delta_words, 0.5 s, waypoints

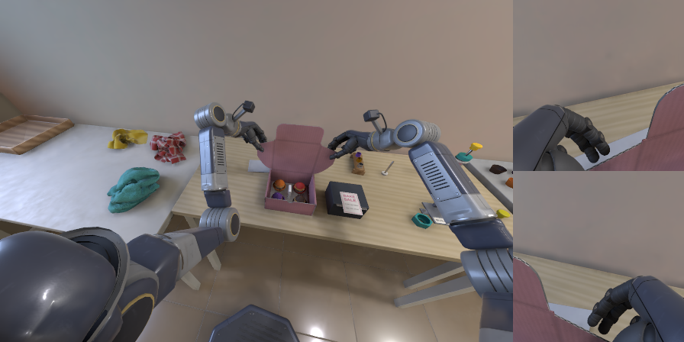R 274 388 488, -56 82 10, 18 0 98, 25, tips 15 26 124, 23 67 125, 6 67 125, -10 40 66, -21 39 59. L 21 388 533, 56 82 -10, -18 0 -98, 25, tips 15 -27 124, 24 -67 125, 7 -67 125, -10 -40 66, -22 -39 60. Base. Camera 579, 0 70 71, 100 0 0

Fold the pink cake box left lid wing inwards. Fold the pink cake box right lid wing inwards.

R right 0 close 15t500506500i500491500m500492500r500500500l501500501 L right 0 close 18t500492500i500510500m500510500r500500500l500500500 B500500500
